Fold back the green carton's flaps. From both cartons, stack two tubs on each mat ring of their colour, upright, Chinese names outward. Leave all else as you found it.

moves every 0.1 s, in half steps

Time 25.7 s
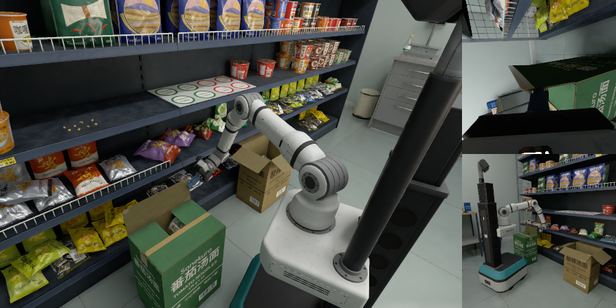C532 R460698492438543435530590530000e523592490

R429516552
R436534554
R447554549
R455568540
R470582530
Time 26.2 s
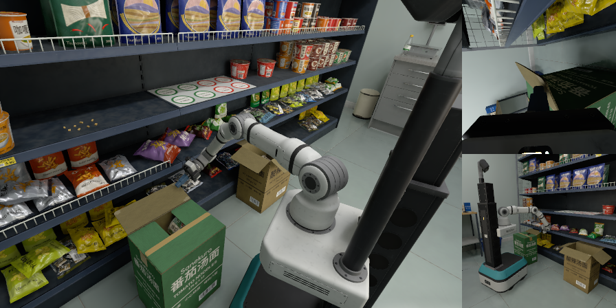C532 R446710504438543434530590531000e519614490

R483588517
R496586505
R506576495
R512562489
R515550487
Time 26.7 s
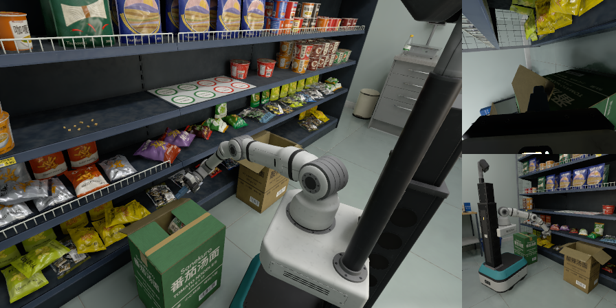C532 R446729504437542435530591530000e520638488

R512532489
R508514494
R500494500
R494474505
R488444511
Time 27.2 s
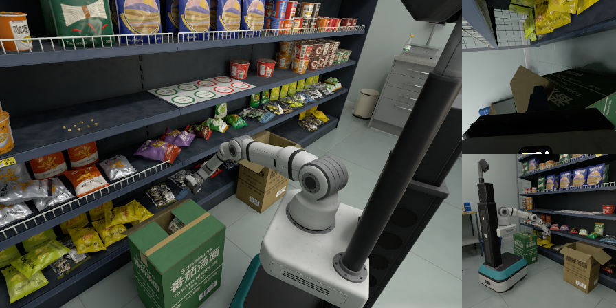C532 R446729504437543435530591530000e521639488

R486420518
R495400521
R504394512500498497500
R503400483499492486500
R493418446499484471500
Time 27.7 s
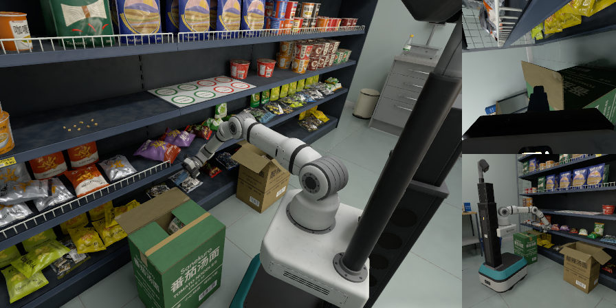C532 R445704504442547433535588531000e518614490

R487440408500478456500
R488458385504474445500
R496476372511472437500
R505492370518474433500
R514510376526476434500
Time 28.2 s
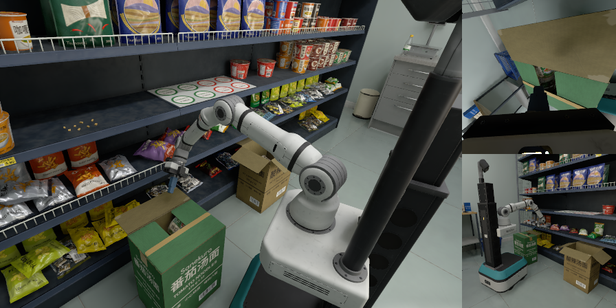C532 R444696474488572431566558549000e504591473

R520530384533478436500
R522550397541478441500
R520564411546480447500
R516558437539484462500
R509544461528488477500
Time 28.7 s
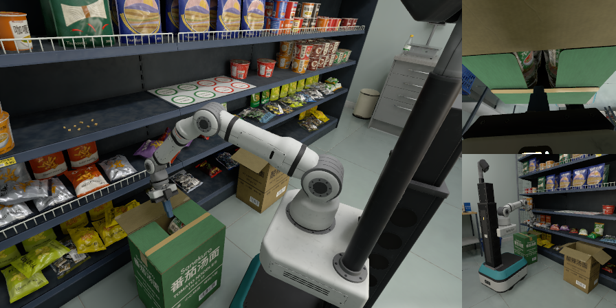C532 R449709452533586461571505571000e488591449

R504522482515494489500
hold
hold
hold
R508512497
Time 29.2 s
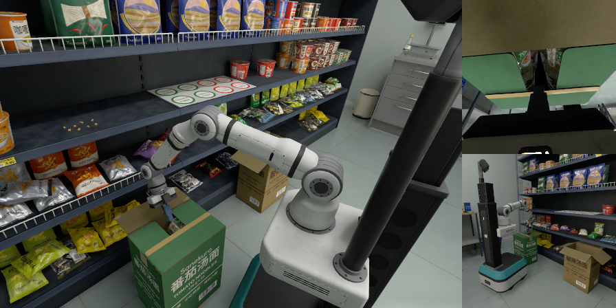C532 R449711450536587465569500572000e486593446

R514526492
R521544485
R526554478500502500500
R528552474
R528536474
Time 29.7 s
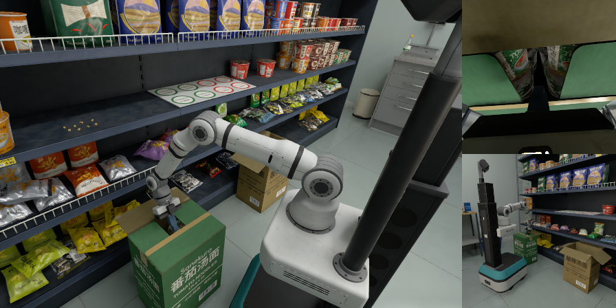C532 R455723445536586465570500571000e485597445

R523508478
R515480484
R512456486
R515442487
R527432476
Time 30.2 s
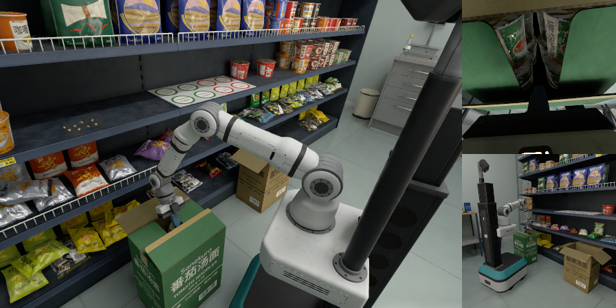C532 R459715442535587465570500571000e486588443

R536428464
R551432451
R559440442
R567454436
R574474429502500499500
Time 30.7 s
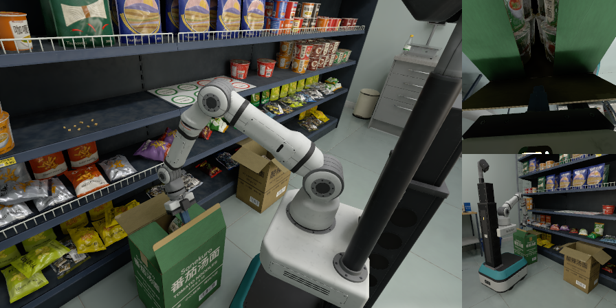C532 R473699428535587465570500571000e492567436

R575500426504500502500
R569512432506500508500
R562538440509498509500
R552562449509500509500
R535582467509500509500
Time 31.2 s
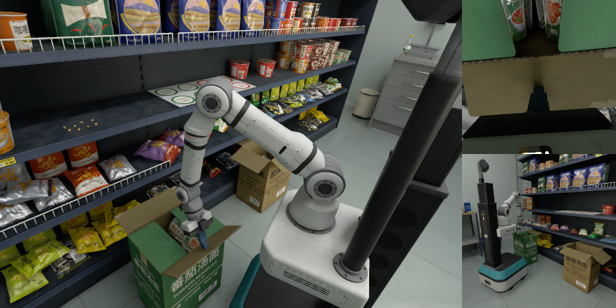C532 R489709412530591471570500572000e492563426

R519592486508500507500
R503592500505500504500
R488584511502500503500
R483560515
R487536512
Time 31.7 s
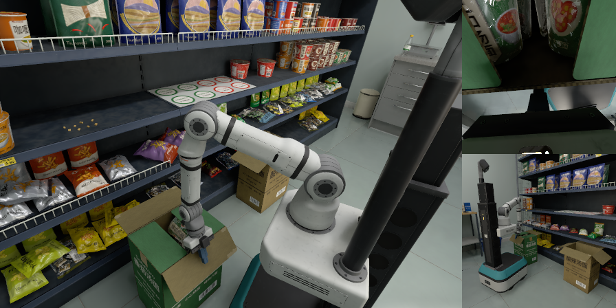C532 R488729413527593474570500572000e483582426

hold
R502494499
R513464488
R522438479
R522418476
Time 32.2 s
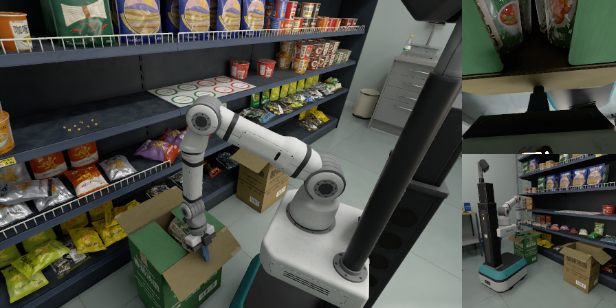C532 R491721411527593474570500572000e485577424

R511410485498500501500
R483416507494502505500
R451434531488504511500
R418474550482506526500
R397510563479508540500
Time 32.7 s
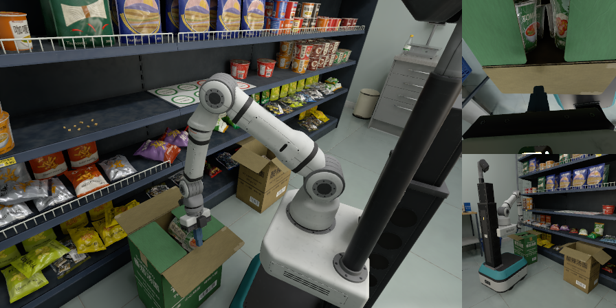C532 R480706416513593464571517569000e494561429

R392528579483510547500
R395528594489510550500
R406524606498510548500
R419522609506510545500
R441514592509510536500
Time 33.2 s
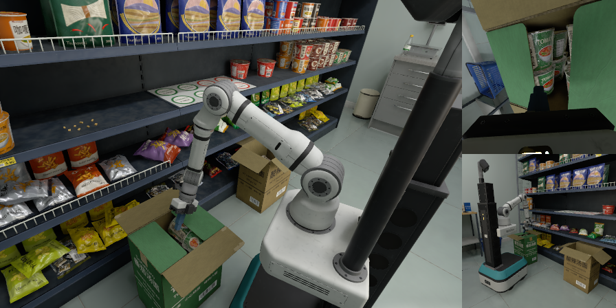C532 R456712441473588461563547562000e496571450

R464510566509508523500
R483506535507504512500
hold
R498500501
hold
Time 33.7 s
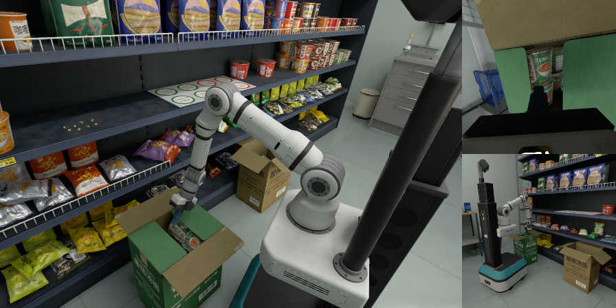C532 R453713448465587464560550562000e497574454

hold
hold
R495506496
R490516493
R482536486
R477552479
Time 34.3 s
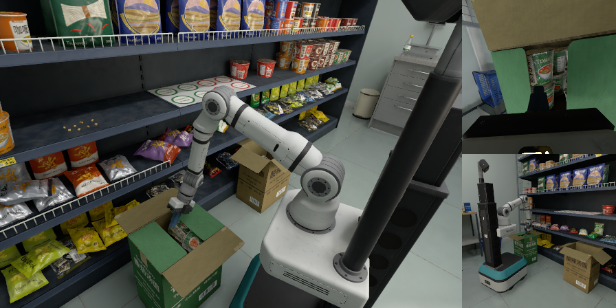C532 R450718446465587464560550562000e495577453

R474552472
R474534472
R479504478
R484476485
R487454489
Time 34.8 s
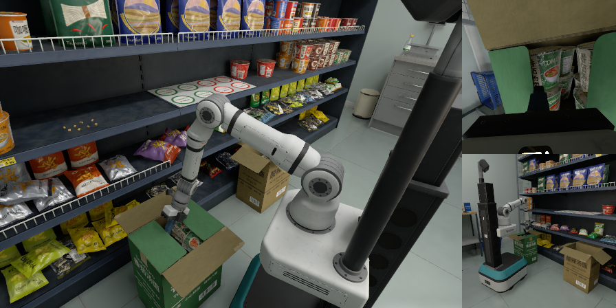C532 R445721440465587465560550562000e490583449

R483442483
R474434474
R463428463
R450430452
R444436444
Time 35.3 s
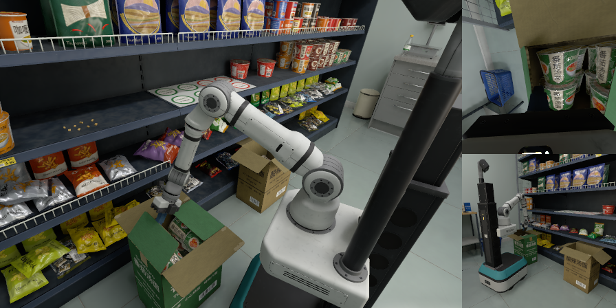C532 R437703432465587464560550562000e493569441

R434452434
R428468429
R428490429504500495500
R432506431509500489500
R441520439515500484500
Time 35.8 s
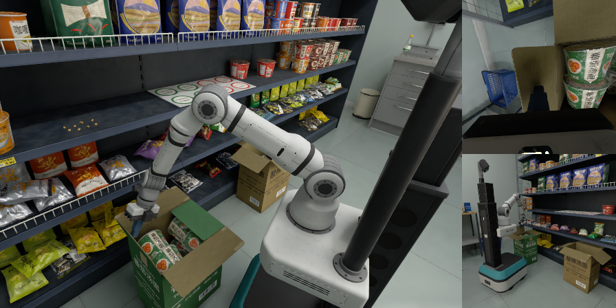C532 R420699415470590468563544564000e489568425

R446540446520500483500
R455564456521502482500
R464580464520502480500
R481592481517500483500
R498596497512500489500
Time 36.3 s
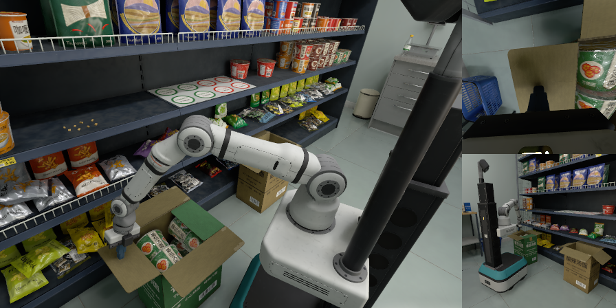C532 R410718406485598484568521570000e480587412

R513588511506502495500
R519574519
R517548520
R511526512
R502502503
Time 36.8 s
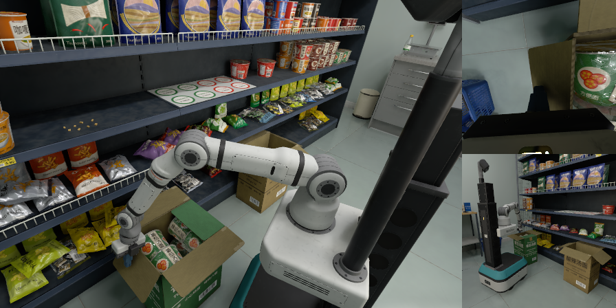C532 R414732409486598486569519570000e477600413

R496484495
R485454483
R477426475
R480406483
R495404496502498499500
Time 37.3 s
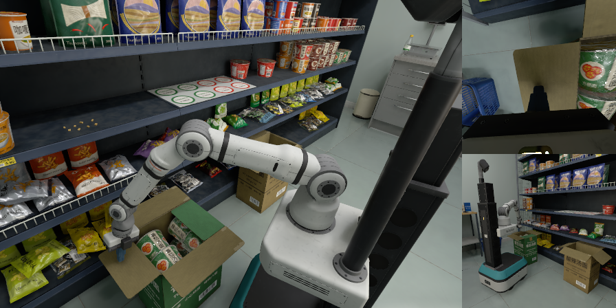C532 R410716405486598486569519570000e479590411

R527422520504498492500
R557452545508498484500
R587492568517498473500
R603522583526498464500
R608534594532500459500
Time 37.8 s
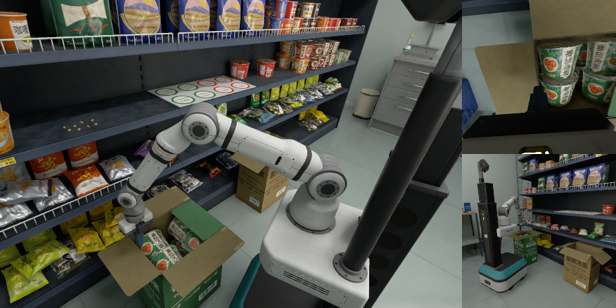C532 R429710420507600500569495572000e483579415

R607528603536500461500
R602516609540498463500
R592506609542498467500
R570500593538498475500
R546498566528498484500
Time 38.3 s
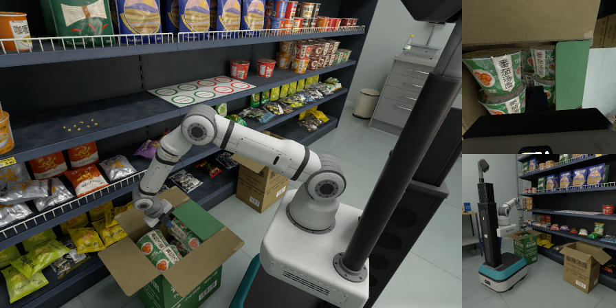C532 R451713446533589532562455564000e482582420

R522498533516500491500
hold
R501500502
hold
R501502502
R505510504500498500500
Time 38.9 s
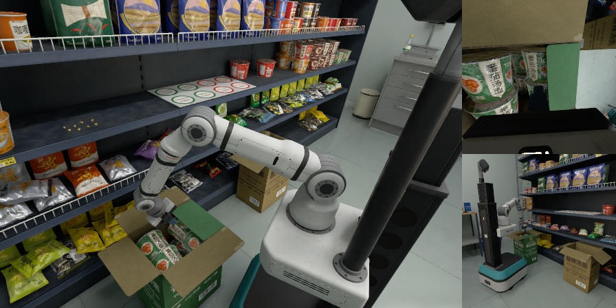C532 R452713448535587536561450562000e482584420

R509522509
R517542517
R522554523
R526548526
R526530526
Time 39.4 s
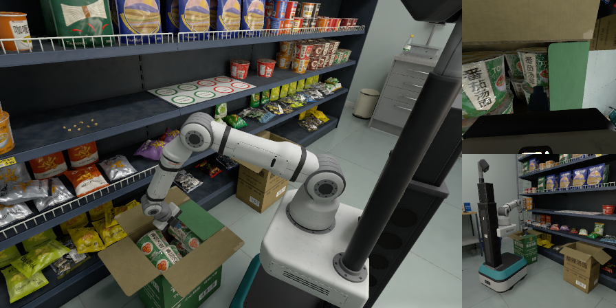C532 R457723454535587536560450562000e480590424

R521502522
R515476517
R511454512
R516442515
R527434527
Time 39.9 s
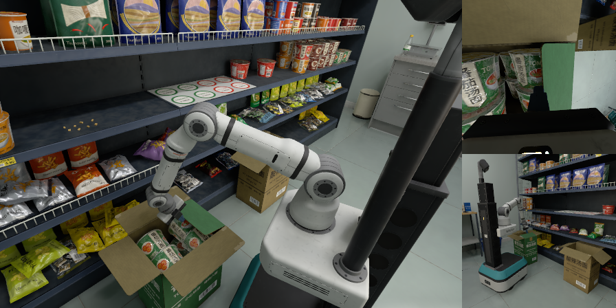C532 R461714457534587536561451562000e483583427

R538428539
R549430551
R554436557
R563450563
R568466569
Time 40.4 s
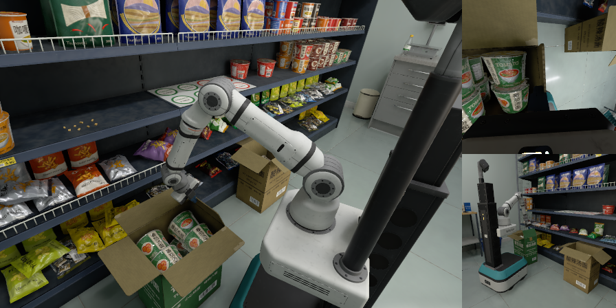C532 R474698471534587536561451562000e493566435

R573488573494500505500
R570508573487500509500
R563528566483500517500
R554552554480500520500
R543572543478500521500
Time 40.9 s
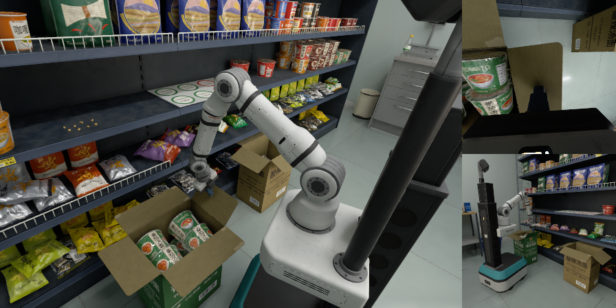C532 R491705488523595523566468568000e504562454

R530586530480500520500
R512594513486500515500
R498594497491500509500
R487582485496500505500
R481564481
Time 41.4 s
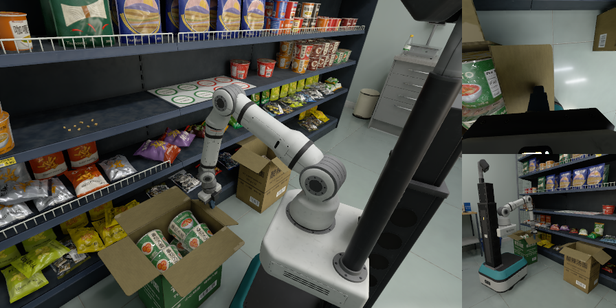C532 R492728489513598514568481571000e503579466

R484538485
R491516491
R501492502
R510472510
R518444521
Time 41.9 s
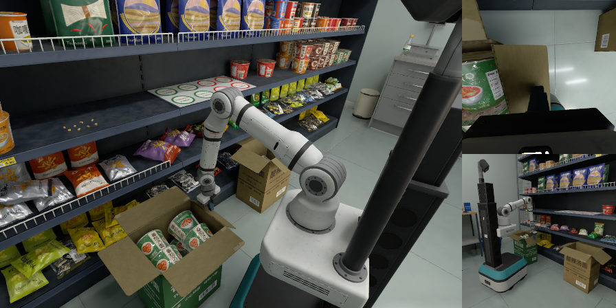C532 R492728489513598514568481570000e501581466

R523420525
R513404515
R499402498
R488420487
R485446483
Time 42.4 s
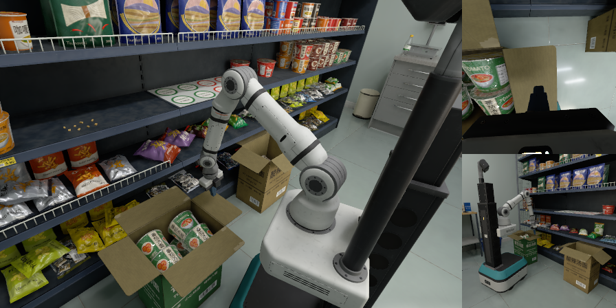C532 R493705490513598514568481570000e510562462

R491474487
hold
hold
hold
R499488506
R497474512502502503500
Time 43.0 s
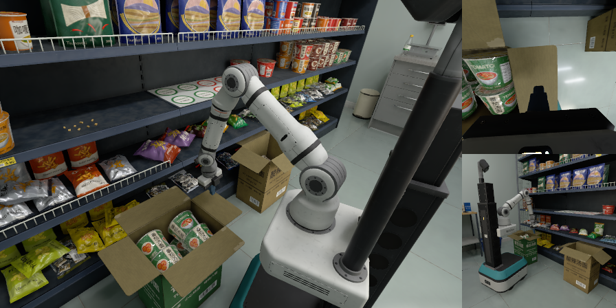C532 R492703489513598514568481570000e510559460

R495444524506504508500
R495416534509506513500
R497392540511508515500
R499384543512508516500
R505380544513510515500
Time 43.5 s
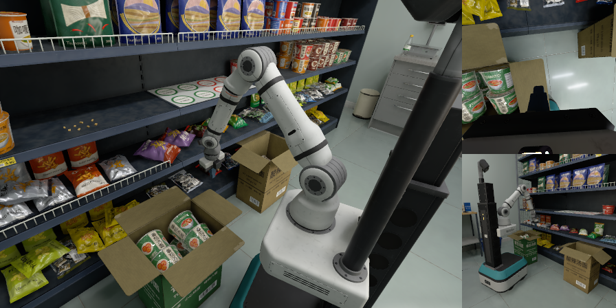C532 R491681497503598521574483565000e523543454

R508380541515510517500
R511380539515510517500
R515378538515508517500
R522378536515510517500
R526378536517510517500
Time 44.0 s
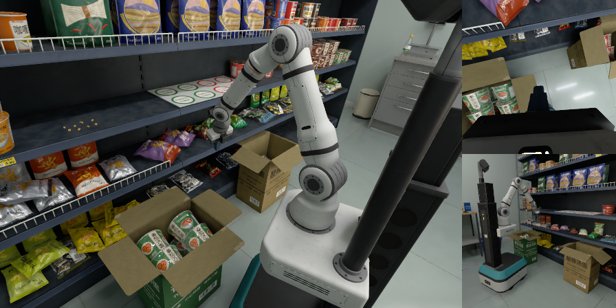C532 R494649508491594534582487556000e543526442

R529380533517510517500
R531380532517510517500
R535380531517512517500
R537380530517512517500
R540380528519510516500
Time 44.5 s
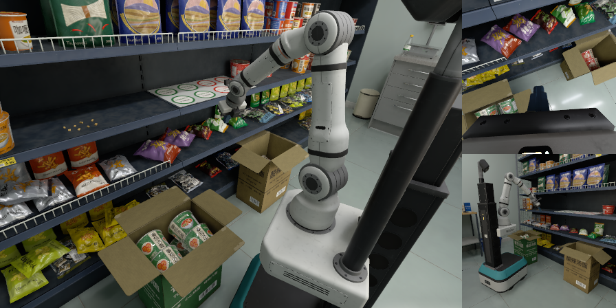C532 R503618516481585549588493547000e562516426

R540380528519512516500
R542380527519512516500
R543382525519512516500
R543390525519510513500
R538400522517510510500
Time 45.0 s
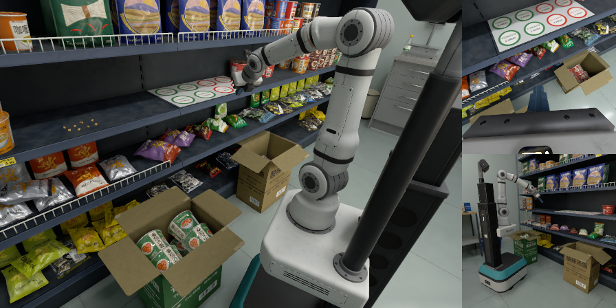C532 R514587522475572565593499537000e575514410

R528428514512508506500
R518458507506504505500
R506484505
hold
R500500500
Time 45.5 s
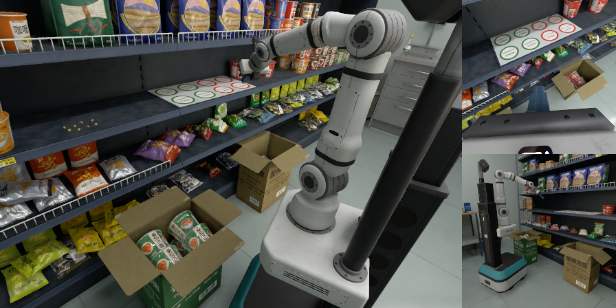C532 R518577524475567570594500534000e578514406

hold
hold
R500490500e500490500
R500474500e500474500
R500456500e502460499
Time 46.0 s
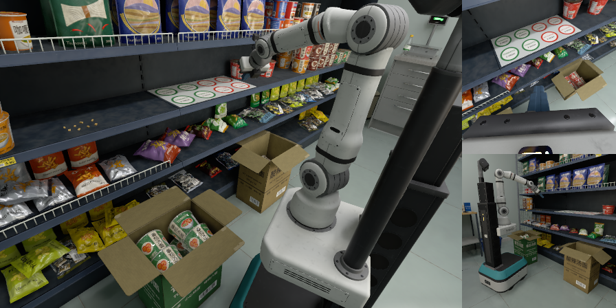C532 R518573524475567570594500534000e578512406

R500450500e502456499
R500450500e502456499
R500458500e500456500
R500472500e500460503
hold
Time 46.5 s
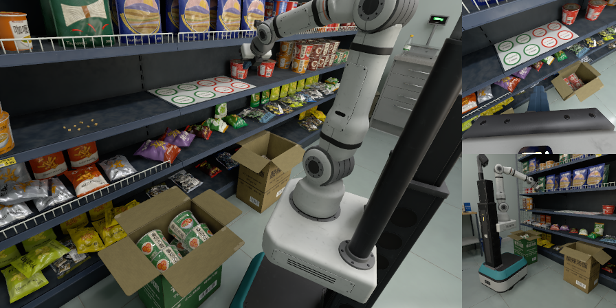C532 R518562524475567570594500534000e578500405

hold
hold
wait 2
B500500499
B500500494
B500500487
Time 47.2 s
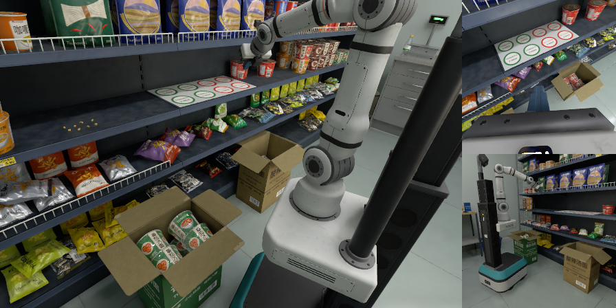C532 R519563524475567570594500534000e578500406

B500500476
R501500502 B500500465
B500500454
R503500500 B500500444
R503500500 B500500433
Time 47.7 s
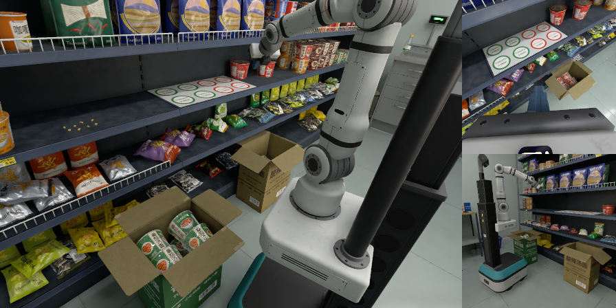C532 R531563531482567572597500524000e578500407

R501500502502502499500 B500500422
B499500414
R500498500 B500499407
R503500500 B500499399
R503500500 B500499394
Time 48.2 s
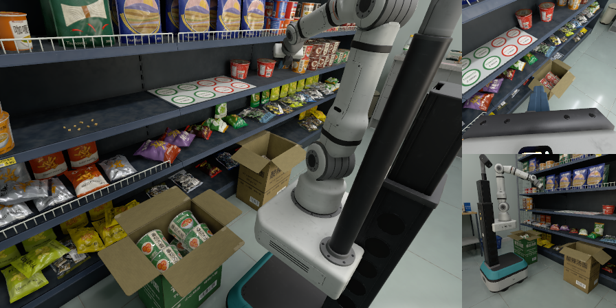C532 R561563540499567574600500501000e579500409

B500499389
B501498381
B500499377
B500498375
B501496376
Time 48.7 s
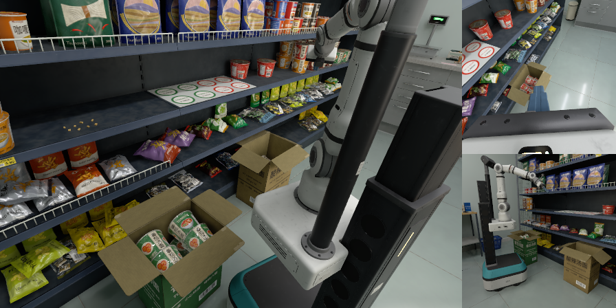C532 R603562542521566572596500472000e582500411

B501496374
B497500376
B499495381
B500494386
B498497391
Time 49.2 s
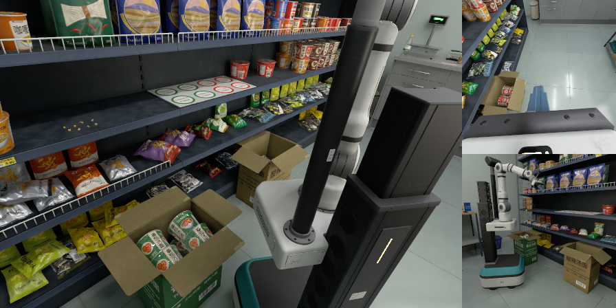C532 R647563531543567561582500443000e584500413

B500493395
B502492403
B500496411
R491490491502500499500 B502493416
R508506507 B502492425
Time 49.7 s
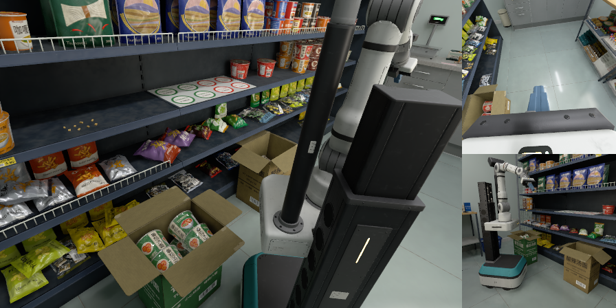C532 R679563513556567548565500424000e588500414

B499495435
R490490493 B500493443
B499492451
R500502503 B499493459
B499492468
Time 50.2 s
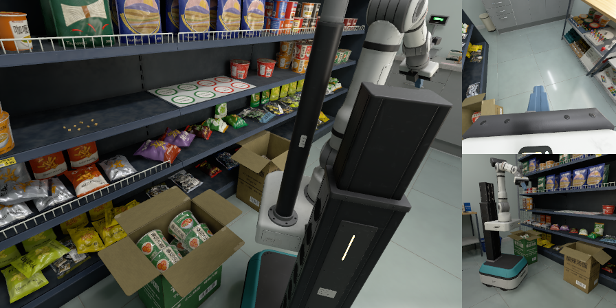C532 R691562499563567540554500416000e589500415

B499492479
B502493487
R496498501 B510492492
B522493498
R501502504 B533494508
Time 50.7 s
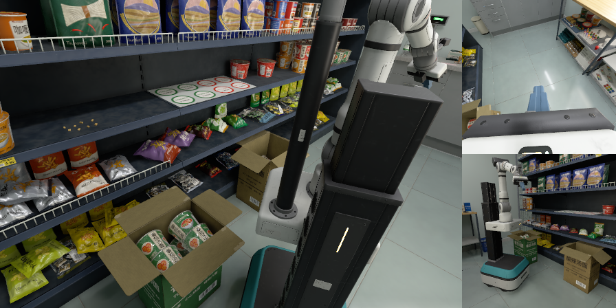C532 R699562500565567536549500413000e592500419

B540496516
B544497518
B546497518
B543498518
B537498518
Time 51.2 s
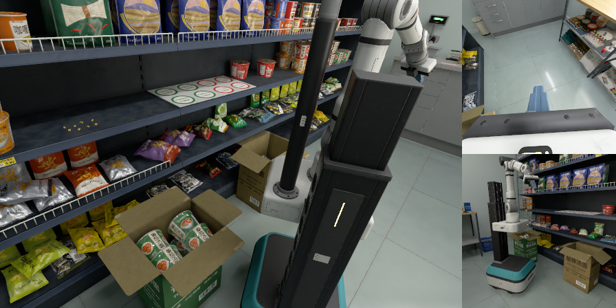C532 R706563523565567536549500413000e599500441

B529499518
B518499518
B507499520
B500499525
R497498500500498500500 B499500535
